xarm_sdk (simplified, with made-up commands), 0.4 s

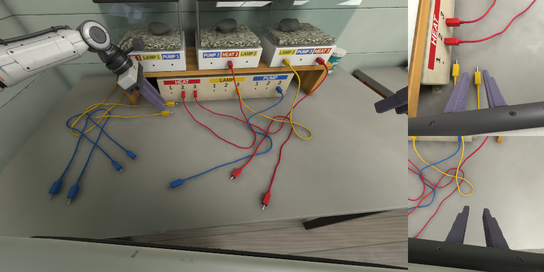R 416 -379 215, 38 1 -93, 0 -100 0, 30. L 585 199 55, 14 -43 -89, -95 -30 0, 30. Base. Head 4 51. Camera 146 5 415, 63 4 -78, 7 -100 0
right.set_servo_cartesian([415.8, -379.2, 214.6, -179.7, -22.2, 0.0])
right.set_gripper_position(201)
left.set_servo_cartesian([584.6, 199.4, 55.5, 179.9, -27.1, -72.5])
left.set_gripper_position(202)
base.move(0.0, 0.0, 0.0)
head.move(3.9, 51.0)

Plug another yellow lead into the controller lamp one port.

right.set_servo_cartesian([415.6, -379.1, 214.1, -179.7, -22.1, 0.0])
left.set_servo_cartesian([582.4, 200.4, 44.5, 180.2, -27.0, -72.6])
base.move(-0.2, 0.0, 0.0)
